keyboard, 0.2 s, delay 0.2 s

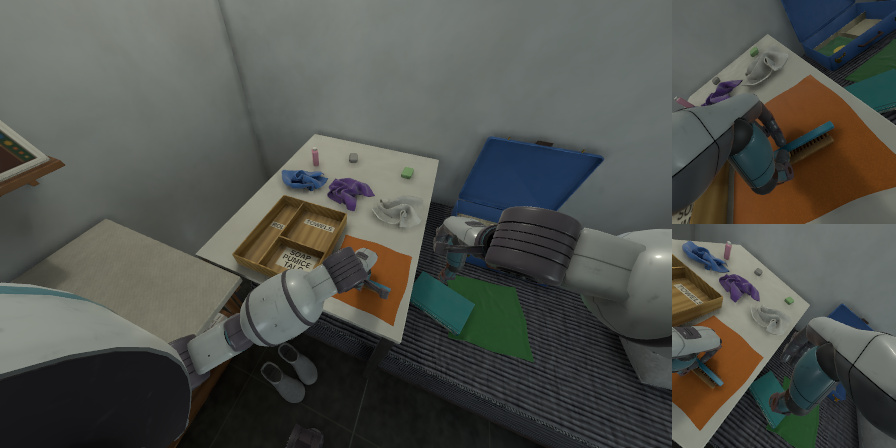R 258 461 291, 0 100 0, 21 0 98, 60, tips 21 18 153, 30 98 154, 6 98 154. L 88 675 353, 0 100 -1, -42 -1 -91, 0, tips 24 -42 133, 28 -70 135, 9 -56 78. Base. Head 22 49. Camera 689, 0 75 66, 100 0 0

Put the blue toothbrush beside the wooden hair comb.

L> a1 f1 s1
